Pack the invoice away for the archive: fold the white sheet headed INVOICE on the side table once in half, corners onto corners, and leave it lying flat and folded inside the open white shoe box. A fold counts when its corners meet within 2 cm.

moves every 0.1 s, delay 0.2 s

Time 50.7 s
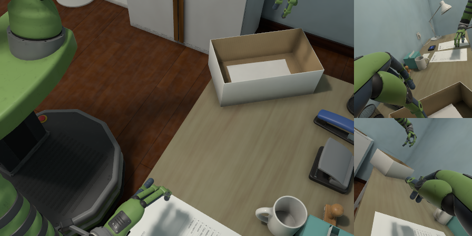C556 R483707323541584537562445556000t554604613i523592644m506592644e406596318 L575661453479592468491531595032t516493646i515426644m506466580e495633485

hold
hold
Le501505497
hold
hold
hold
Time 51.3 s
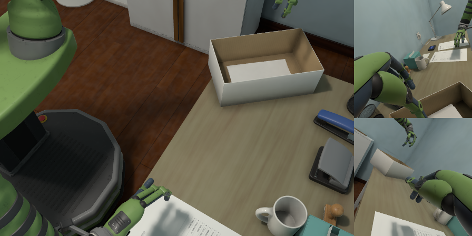C556 R483707323541584537562445556000t554604613i523592644m506592644e406596318 L574661453479592468491531595032t516493646i515426644m506466580e496635484

hold
hold
hold
hold
hold
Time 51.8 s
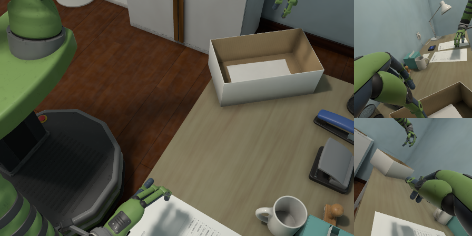C556 R483707323541584537562445556000t554604613i523592644m506592644e406596318 L574661453479592468491531595032t516493646i515426644m506466580e496635484

hold
hold
hold
hold
hold
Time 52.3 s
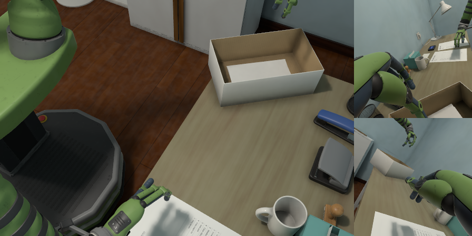C556 R483707323541584537562445556000t554604613i523592644m506592644e406596318 L574661453479592468491531595032t516493646i515426644m506466580e496635484

done
